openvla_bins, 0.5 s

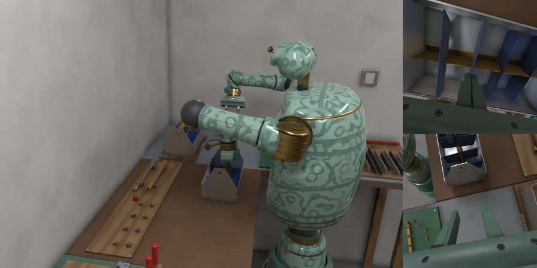R 139 -57 1770, -9 99 -11, -98 -7 18, 38. L 113 169 1556, 5 93 36, 19 -36 91, 0. Base. Camera 786, 1 -93 -37

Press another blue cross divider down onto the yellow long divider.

128 128 128 128 128 128 89 131 134 129 134 119 156 0 128 128 128
